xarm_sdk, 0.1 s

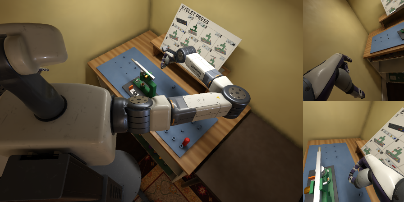R 523 -361 223, -4 39 -92, 100 -1 -5, 3, tips 16 34 124, 16 58 125, 7 45 63, -10 43 56, -22 42 51. L 420 300 221, 32 -12 -94, -88 32 -34, 71, tips 15 12 123, 15 -105 123, 6 -44 74, -10 -41 66, -22 -40 59. Base. Camera -168 -231 961, 51 -6 -86, -4 -100 5
right.set_servo_cartesian([522.9, -361.1, 223.0, -176.8, -22.8, 88.2])
right.set_gripper_position(23)
right.move_thumb(15.8, 34.0, 124.0)
right.move_index(15.8, 58.4, 125.1)
right.move_middle(6.8, 44.7, 62.6)
right.move_ring(-9.9, 42.6, 55.5)
right.move_little(-22.0, 42.1, 50.7)
left.set_servo_cartesian([420.0, 299.8, 221.2, -160.1, -0.1, -110.1])
left.set_gripper_position(631)
left.move_thumb(14.8, 11.9, 122.6)
left.move_index(14.7, -105.2, 123.4)
left.move_middle(6.4, -43.6, 74.0)
left.move_ring(-10.0, -40.6, 66.4)
left.move_little(-21.6, -39.6, 59.2)
base.move(0.0, 0.0, 0.0)

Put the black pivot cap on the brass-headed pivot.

right.set_servo_cartesian([512.0, -345.1, 227.4, -178.8, -26.4, 107.6])
right.set_gripper_position(0)
right.move_thumb(17.7, 51.8, 118.0)
right.move_index(18.7, 41.6, 118.3)
right.move_middle(6.8, 44.7, 62.5)
right.move_ring(-10.1, 42.0, 56.1)
right.move_little(-21.6, 42.1, 50.7)
left.set_servo_cartesian([420.3, 299.9, 221.1, -160.2, -0.1, -110.1])
left.set_gripper_position(632)
left.move_index(14.6, -105.2, 123.4)
left.move_middle(6.4, -43.6, 73.9)
left.move_ring(-10.0, -40.6, 66.6)
left.move_little(-21.5, -39.6, 59.2)
